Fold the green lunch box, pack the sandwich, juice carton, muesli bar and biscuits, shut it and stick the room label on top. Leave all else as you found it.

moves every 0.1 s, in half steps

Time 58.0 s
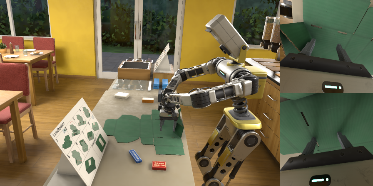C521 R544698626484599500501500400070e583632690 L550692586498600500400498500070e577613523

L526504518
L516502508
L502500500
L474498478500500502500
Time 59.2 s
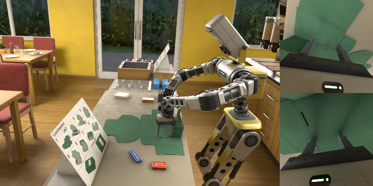C521 R544698626484599500501500400070e583632690 L541689565493600500404494472070e584611509

L464496480506434494500
L462498482506436494500
L460500486506436496500
L460504492506436496500e490506518
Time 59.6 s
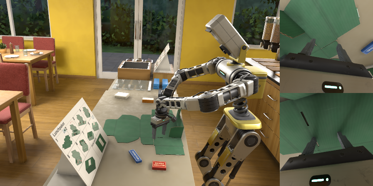C521 R544698626484599500501500400070e583632690 L533689561497600503429500429070e583613510

L460506494506436494500e488504522
L458508498506436494500
L456510500506436496500
L456510500506436496500
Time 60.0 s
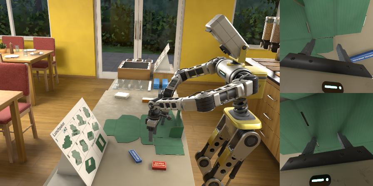C521 R544698626484599500501500400070e583631690 L524690560499600506472506404070e580615516

L460510500506442496500
L474506500504464498500
hold
hold
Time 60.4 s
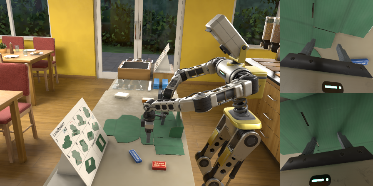C521 R544698626484599500501500400070e583631690 L518692560499600509500509400070e579617520

hold
hold
hold
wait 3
L498516502500500498500
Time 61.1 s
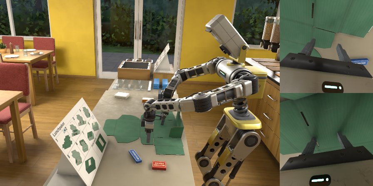C521 R544698626484599500501500400070e583631690 L518692560499600509500509400070e579617520

L498534506498500496500
L498536508
L498526508
L500512514
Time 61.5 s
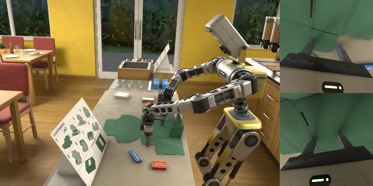C521 R544698626484599500501500400070e583631690 L518698561500600508500508400071e578621524

L500504522
L500504518
L500502512
L502492510e498490498
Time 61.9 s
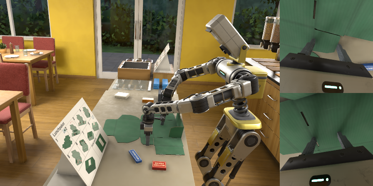C521 R544698626484599500501500400070e583631690 L518698563500600507500507400071e577621526

L502480510
L500470512
L500468514
L502464520
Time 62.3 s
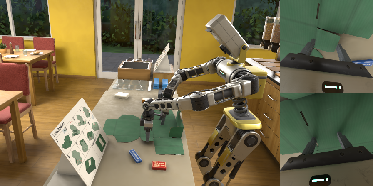C521 R544698626485599500501500400070e583631690 L517692565500600507500507400071e577617525

L502460526
L502462532
L502464540
L502470548
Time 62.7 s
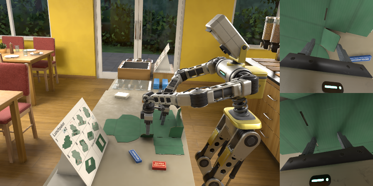C521 R544698626485599500501500400070e583631690 L517683571500600507500507400071e576614526

L502476552
L502486554
L502496554e492494532
L502506554506500502500
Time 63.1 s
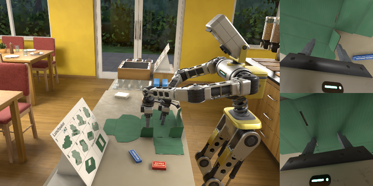C521 R544698626484599500501500400070e583631690 L518679581500600507500507400071e573611533

L502514554506500504500
L502526552510500506500
L502536550514500508500
L500548538516500508500
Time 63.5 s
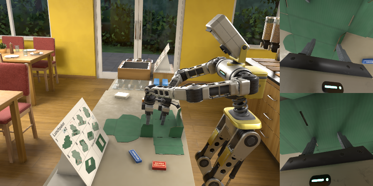C521 R544698626484599500501500400070e583632690 L518680594494599514499514401070e573612537

L500556528516500508500
L500548528516498506500
L500536526512498504500
L500532516510500502500
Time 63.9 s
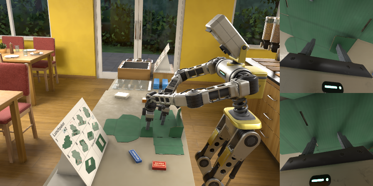C521 R544698626485599500501500400070e583631690 L518691598490597523500523403070e574619538

L500524508508500502500
L500514502
L500500500
L498476490494500498500e494476498
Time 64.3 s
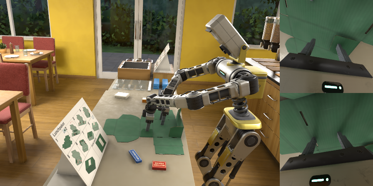C521 R544698626485599500501500400070e583631690 L518692599490596525500525403070e575622537

R500500502 L498454480486500496500
R500472514498500498500 L498446468484502494500
R500446534496500496500 L502448460484502492500
R495454564494502492500 L518444462488500498500
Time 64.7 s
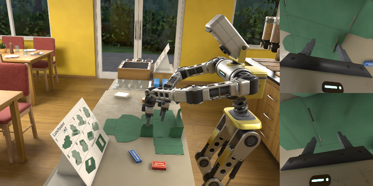C521 R544691631487599498501498400070e584629694 L518681591494599513500513401070e573613536

R495480592492502486500 L538446472492500504500
R493492604490502484500 L560468495494500506500
R493496600490502484500 L576492519494500508500e508478468
R495498562 L584504531494500508500e502484488
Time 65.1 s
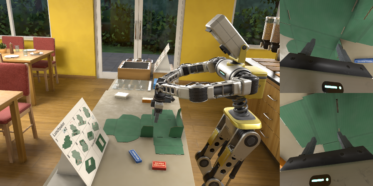C521 R542689652498600491498491400070e592625708 L533675592488599509499509400070e575607526

L586506535494500508500e500492498
L586510533494500506500e498498506
L582512535494498506500e494500520
L572526537494498508500e492510530
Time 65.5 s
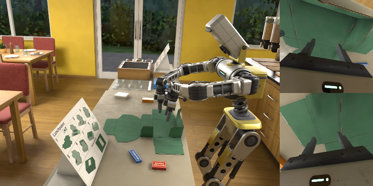C521 R542689653498600491499491400070e593624709 L551677599482598504500504400070e574606528

L562544537494500508500e492524538
L550560538496500508500e492532550
L540566536496500508500
L524542522
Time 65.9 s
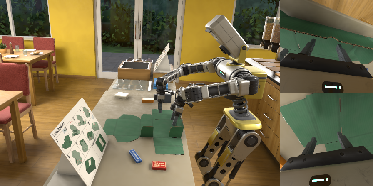C521 R542689653498600491499491400070e593625709 L561690607476597500499500400070e573612538

L508514506
L500500500500500500500
hold
B501500500
